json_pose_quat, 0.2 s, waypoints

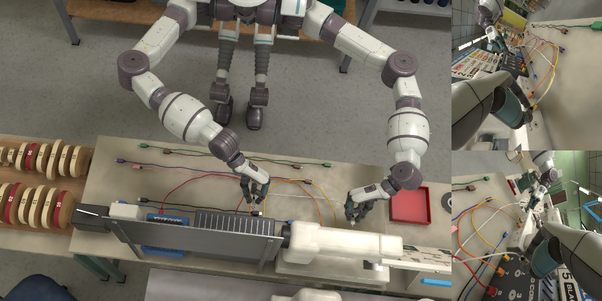R 913 122 177, 57 3 -82, 4 100 7, 1, tips 20 43 153, 24 73 155, 9 56 79. L 908 498 106, 56 -7 -83, -4 99 -11, 1, tips 20 -42 153, 25 -73 155, 9 -55 79. Base. Camera 1466 73 1757, -42 -4 -91, -13 99 1
{"right": {"position": [0.913, 0.122, 0.177], "rotation": [0.298, 0.031, 0.954, 0.025], "gripper": 0.001, "thumb": [0.020, 0.043, 0.153], "index": [0.024, 0.073, 0.155], "middle": [0.009, 0.056, 0.079]}, "left": {"position": [0.908, 0.498, 0.106], "rotation": [0.289, -0.037, 0.955, -0.047], "gripper": 0.001, "thumb": [0.020, -0.042, 0.153], "index": [0.025, -0.073, 0.155], "middle": [0.009, -0.055, 0.079]}, "base": [0.000, 0.000, 0.000]}

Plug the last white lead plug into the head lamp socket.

{"right": {"position": [0.913, 0.123, 0.178], "rotation": [0.300, 0.032, 0.953, 0.026], "gripper": 0.000, "thumb": [0.023, 0.058, 0.149], "index": [0.026, 0.059, 0.150]}, "left": {"rotation": [0.289, -0.040, 0.955, -0.044], "gripper": 0.000, "thumb": [0.023, -0.050, 0.151], "index": [0.025, -0.064, 0.153]}}
